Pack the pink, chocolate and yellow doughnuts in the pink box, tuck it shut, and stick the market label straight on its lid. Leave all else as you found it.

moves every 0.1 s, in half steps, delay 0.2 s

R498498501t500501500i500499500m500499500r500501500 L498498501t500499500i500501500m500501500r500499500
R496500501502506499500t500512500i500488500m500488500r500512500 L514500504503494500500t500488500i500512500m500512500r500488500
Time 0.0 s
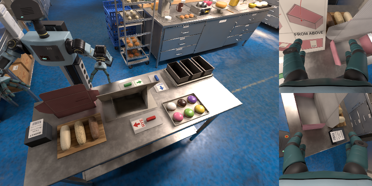C551 R313656376569567474508458410112t519434631i519566631m481566631r481434631e228668426 L430665411498566425402483488112t519566631i519434631m481434631r481566631e426688500

R490504500505518496500 L536500507507484499500t500488500i500512500m500512500r500488500
R484506500508530497500t500511499i500489499m500489499r500511499 L561500510513472497500t500489500i500511500m500511500r500489500
R479508499511538494500t500511499i500490499m500490499r500510499 L578500512518464496500t500489500i500511500m500511500r500489500
R478508497511542494500t500504500i500498500m500498500r500502500 L588500512518460496500t500496500i500503500m500503500r500497500
R478510497512544493500t500510501i500485501m500485501r500515501 L594500512519458495500t500492500i500514501m500514501r500486501
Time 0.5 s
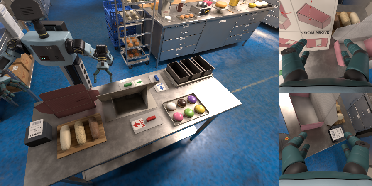C551 R311657376567567469497461408089t519448631i519553631m481553631r481447631e227668427 L437665412505570429404484477090t519552631i519447631m481447631r481553631e428686500

R478510497513544494500t500504500i500495500m500495500r500505500 L596500511519458495500t500496500i500504500m500504500r500496500
R478510497513544494500 L594500512519458495500i500503499m500503499r500497499
R478510497513544494500t500509499i500488499m500488499r500512499 L591500512519458495500t500493499i500508499m500508499r500492499
R476510496511544494500t500499500i500500499m500500499r500500499 L588500512519460495500t500483498i500525497m500525497r500475497
R476510496511544494500i500502500m500502500r500498500 L579500509516464495500t500501500i500499500m500499500r500501500
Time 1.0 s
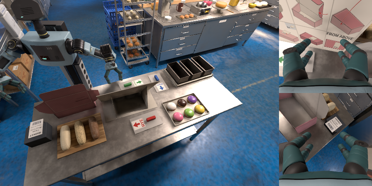C551 R307659375558568455465470411071t519457631i519544631m481544631r481456631e224669430 L458666415526579444415491448072t519544631i519456631m481456631r481544631e435678498

R476508496511546494500e506506498 L564500510512470496500
R478508497513546494500 L542498508508480497500
R478508497513544494500 L522498505t500504500
R478510497513544494500 L507498502503496498500
R478510497513544494500
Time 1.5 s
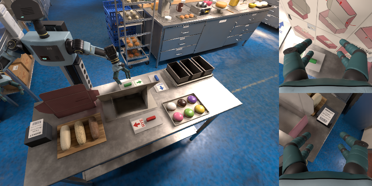C551 R302661373544570444436480426071t519456631i519543631m481543631r481457631e223670430 L473666416538583459428499431069t519543631i519458631m481458631r481542631e441671496

R476510496512544496500
R476508496511544494500
R476508496511544494500
R476508496512546493500e507486487
R478510495513546494500e503474485
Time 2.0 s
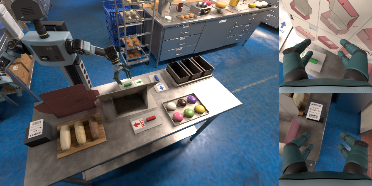C551 R297663372528574439415489449072t519456631i519544631m481544631r481456631e225670428 L474666416539583461429500430071t519544631i519456631m481456631r481544631e441670495

R478510495513544494500e502466483
R478510495512542496500e496464485
R479508496512542496500e498466484
R480506498509538495500e500470487
R483506498509530495500e504478489
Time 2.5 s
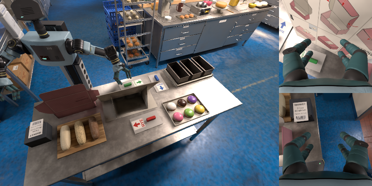C551 R292666370511579440402497479072t519456631i519544631m481544631r481456631e226665426 L474666416539583460429500430071t519544631i519456631m481456631r481544631e441670496

R487504500506520498500e502486493
Re498492497
hold
hold
hold
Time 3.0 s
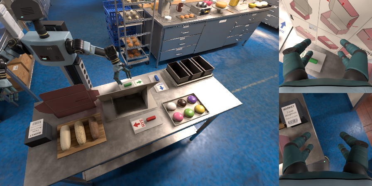C551 R289667370502582442400500497072t519456631i519544631m481544631r481456631e226660423 L474666416539583460429500430071t519544631i519456631m481456631r481544631e441670496

hold
L497498502
R497498502 L495496504
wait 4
B499501500
B497505498
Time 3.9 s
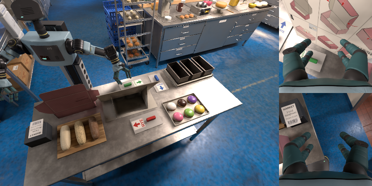C551 R289667370502582442400500496072t519456631i519544631m481544631r481456631e226660423 L473666417539583460429500430071t519544631i519456631m481456631r481544631e441670496

B494510496
B491515495
B488520493
B486525491
B483530489
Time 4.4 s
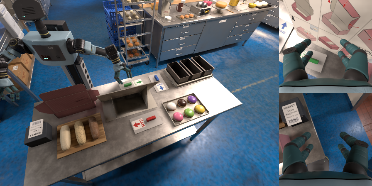C551 R291667372501582443400500497072t519456631i519544631m481544631r481456631e229660427 L476666417539583460428501430071t519544631i519456631m481456631r481544631e445670497

B480534488
B477539487
B475543486
B473547484
B471550482
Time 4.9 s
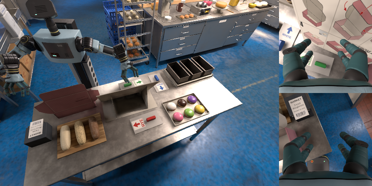C551 R302667383499582443400500501072t519456631i519544631m481544631r481456631e242660440 L488666421537583459425500433071t519544631i519456631m481456631r481544631e460670502

B469554481
B467557480
R500498503 B466559479
B465561479
B464564478
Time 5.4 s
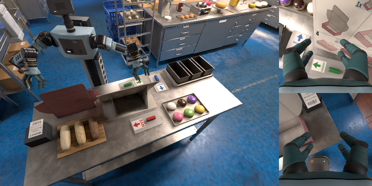C551 R321667401495582443400500508072t519456631i519544631m481544631r481456631e265660461 L510666426535583456421500438071t519544631i519456631m481456631r481544631e487670508

B463566478
B462566477
B461567477
B461567476
B462567476
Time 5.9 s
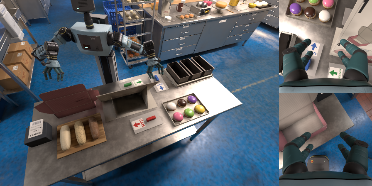C551 R347667420491582443401500516072t519456631i519544631m481544631r481456631e295660485 L537666431531583454417500445071t519544631i519456631m481456631r481544631e520670514

B462567477
B462567477
B463565478
B464563478
B465561479
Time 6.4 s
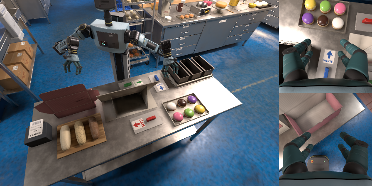C551 R375667439486582444403500524072t519456631i519544631m481544631r481456631e329660508 L565666433527583451412500452071t519544631i519456631m481456631r481544631e556670518

B467559479
B468556481
B470553482
B471549483
B474545484
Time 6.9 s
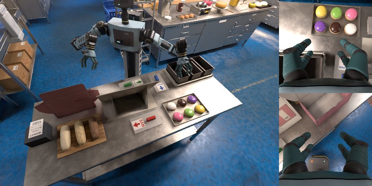C551 R402667453482582445405499531072t519456631i519544631m481544631r481456631e361660526 L591666433523583449409500459071t519544631i519456631m481456631r481544631e588670518

B476541485
B478538487
B480533488
B483528490
B486524492
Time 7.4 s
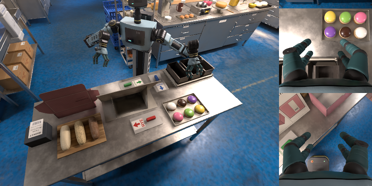C551 R422667462479582447407500537072t519456631i519544631m481544631r481456631e385660537 L610666432520583448407500464071t519544631i519456631m481456631r481544631e612670517

B489519494
B492514495
B495508497
hold
hold
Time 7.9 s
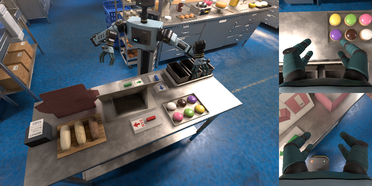C551 R433667467477582447408499539072t519456631i519544631m481544631r481456631e398660543 L620666431519583448406500467071t519544631i519456631m481456631r481544631e624670516

hold
hold
hold
L500518474501500502500
L495538443504500502500
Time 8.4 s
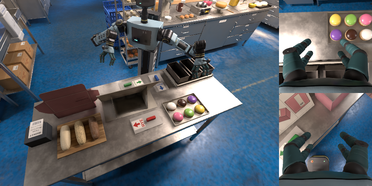C551 R433667467477582447408500539072t519456631i519544631m481544631r481456631e399660543 L620666431519583447406500467071t519544631i519456631m481456631r481544631e625670516

L490558411507498502500
L489566396508498504500
L489572389508498504500
L490574388508500504500
L490572391505500503500
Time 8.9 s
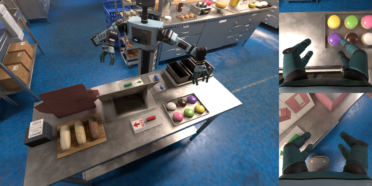C551 R433667467477582447408500539072t519456631i519544631m481544631r481456631e399660543 L619675418518586451406500466071t519544631i519456631m481456631r481544631e626664510

L495566400505500503500
L500554416502498503500
L503538433501498502500
L501520459498498501500
L497506480
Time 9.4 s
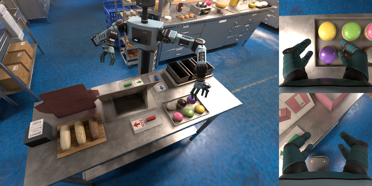C551 R433667467477582447408499539072t519456631i519544631m481544631r481456631e399660543 L617691395516590458406501466072t519544631i519456631m481456631r481544631e623637493

hold
hold
hold
L504520489503500500500
L507540477507500502500
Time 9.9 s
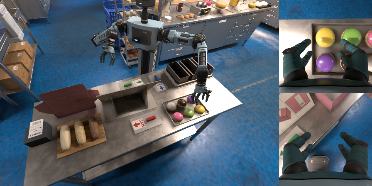C551 R433667467477582447408499539072t519456631i519544631m481544631r481456631e399660543 L617693389516589458406500465072t519544631i519456631m481456631r481544631e618628487

L509556470
L506558472
L507554479
L508548484
L504532489
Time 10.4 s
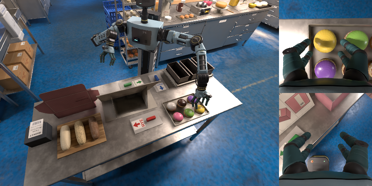C551 R433667467477582447408499539072t519456631i519544631m481544631r481456631e399660543 L618702385515591461406500465072t519544631i519456631m481456631r481544631e611628479

hold
hold
hold
hold
L501500502t500488500i500511500m500511500r500489500e493492498
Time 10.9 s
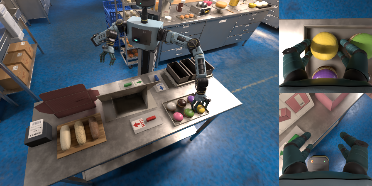C551 R433667467477582447408500539072t519456631i519544631m481544631r481456631e399660543 L619708382515591461406500465072t519544631i519456631m481456631r481543631e607631475

L501498502t500497500i500505500m500505500r500495500
Lt500497500i500506500m500508500r500492500
Lt500497499i500507499m500509499r500492499
hold
Lt500495500m500507500r500493500
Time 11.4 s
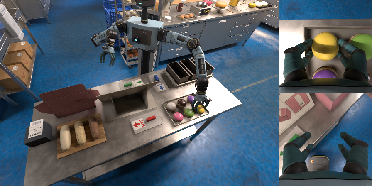C551 R433667467477582447408500539072t519456631i519544631m481544631r481456631e399660543 L619708382515591461406500465061t519539631i519462631m481461631r481538631e606630475

Lt500495500i500506500m500507500r500493500
L500492503t500495500
L500468503t500495500i500506500m500506500r500493500
L498438504i500506499m500506499r500494499
L490414510497502500500i500504499e513458520
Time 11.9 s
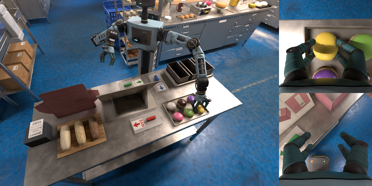C551 R433667467477582447408500539072t519456631i519544631m481544631r481456631e399660543 L619707382515591461406500465048t519533631i519468631m481468631r481531631e606630475

Re497490500 L476404519497504500500t500497500m500504500e518454529
R501500502500502500500e496484498 L449416535497510500500i500502500m500502500r500498500
R502500499500504500500e496480495 L423434551497516500500t500498500e542472553
R505500496500506500500e499482493 L400454564496522501500e547488560
R503500495500506500500e499484493 L391466571496524501500i500502500e543500555
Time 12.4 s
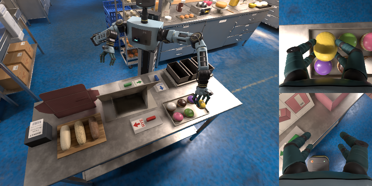C551 R433667467476582448408499540072t519456631i519544631m481544631r481456631e398659543 L614691385513590459405500468044t519530631i519470631m481471631r481529631e610622481

R503500495500506500500e501484492 L386470572496526501500r500498500e534502547
R502500496502506499500e498486494 L385472573496524501500t500499500i500501500m500501500
R503500498500506497500e499484493 L385472573496526501500r500499500
R503498498499506498500e501482492 L385474573496524501500
R505498496500506500500e499484493 L385474573496526501500
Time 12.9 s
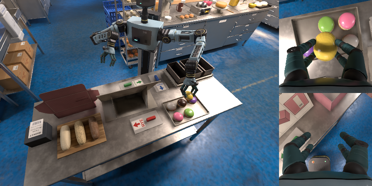C551 R434667465474582449410499544072t519456631i519544631m481544631r481456631e398655541 L591684399506588453401499485044t519530631i519470631m481470631r481529631e619620492

R503498495500506500500e501482492 L385474573496526501500
R503500495e503482490 L386474575496526501500
R502500496500506500500e499486496 L386474572496524501500
R503500498e499486496 L385474571497524502500
R503500498500506500500e501486494 L384474569497524502500
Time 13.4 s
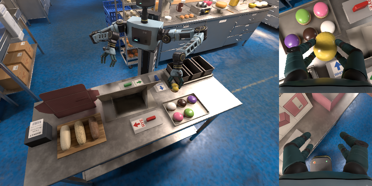C551 R435667464472582451412499548072t519456631i519544631m481544631r481456631e399651539 L567678414497586449400499504045t519530631i519469631m481470631r481530631e620616497

R503500498e502490493 L380474564496524501500
R503498498500506497500e505492491 L376476560496524501500
R503500498e505490491 L374478554496524501500
R502500496499506498500e505488491 L370478549497522502500
R502500496500504500500e504482492 L370480545497522502500
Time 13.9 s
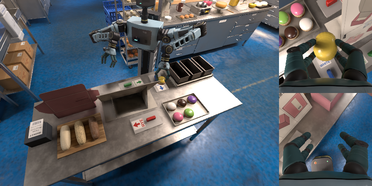C551 R436667463471583452414500552072t519456631i519544631m481544631r481456631e399648538 L542673427489584447402500520044t519530631i519469631m481470631r481530631e614608493

R503500498500504500500e502484493 L369480540497520502500e409454460
R502498499500504500500 L372484535497520502500e417482451
R503498500 L378484533497518502500e430506443
R503498498500504500500 L397486528498516504500e443518448
L419488523500512503500e454520458
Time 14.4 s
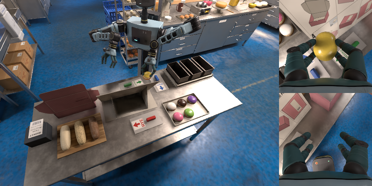C551 R436667462469583453416500554072t519456631i519544631m481544631r481456631e400645536 L515668435482582446406501533044t519530631i519469631m481470631r481530631e595596486

L450492514500508503500e470516472
L476496509e486510486
hold
hold
hold
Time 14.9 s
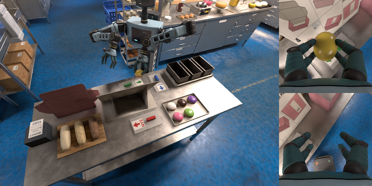C551 R437667461469583454417500556072t519456631i519544631m481544631r481456631e400645535 L501667438478582447408501539044t519530631i519469631m481470631r481530631e586599478

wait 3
L501500502
hold
hold
L501498502 B500500502
B500501509
B500502519
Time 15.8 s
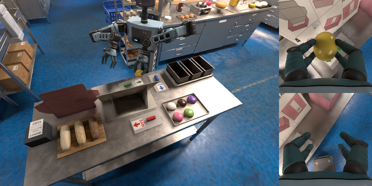C551 R437667461469583454417500556072t519456631i519544631m481544631r481456631e400645536 L501667438477582447408500540044t519530631i519469631m481470631r481530631e586599478

B501503530
B501504540
B501505549
B501505558
B501506565
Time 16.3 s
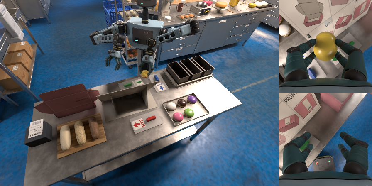C551 R449667453473583451412500547072t519456631i519544631m481544631r481456631e404645526 L515667437483582445405500530044t519530631i519469631m481470631r481530631e595599483

B501507571
B501508576
B502508581
B502508584
B501508584
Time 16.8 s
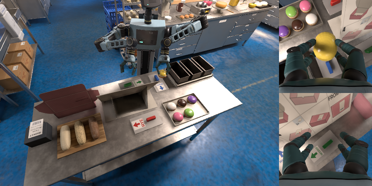C551 R483667438486583446403500524072t519456631i519544631m481544631r481456631e420645498 L551667439497582443400500506044t519530631i519469631m481470631r481530631e616599502

B501508584
B501507582
B501507580
B501507575
B502507570
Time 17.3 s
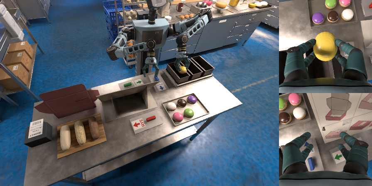C551 R527667432503583444400499494072t519456631i519544631m481544631r481456631e449645471 L592667453514582444403500476044t519530631i519469631m481470631r481530631e634599533

B502506563
B501505555
B501505547
B501504538
B500503527
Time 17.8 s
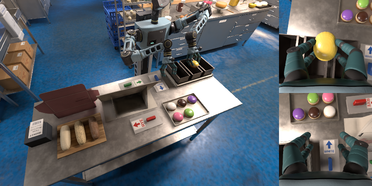C551 R561667436516583446404499471072t519456631i519544631m481544631r481456631e478645455 L620667471526582449411500454044t519530631i519469631m481470631r481530631e642599560

B500501516
B500500507
R496500501
hold
hold
